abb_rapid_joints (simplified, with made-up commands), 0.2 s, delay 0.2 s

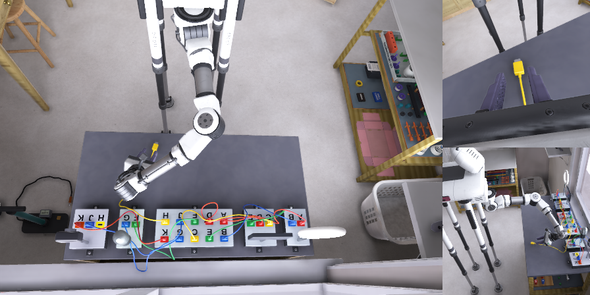R joints -11 85 113 76 -131 -108 -45, 584 -187 830, -80 28 -53, 33 94 0, 36. Torso joints 663. Base. Camera 1049 -52 1980, -38 13 -92, 8 99 10
MoveAbsJ [-11.2,84.5,113.2,76.2,-130.6,-108.2,-44.6], v10, fine, tool0;
g_MoveTo 35.7;
Set_torso [663.4];
Set_base [0.0,0.0,0.0];

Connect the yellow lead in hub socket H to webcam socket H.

MoveAbsJ [-10.5,84.8,114.5,75.4,-131.2,-107.9,-43.4], v30, fine, tool0;
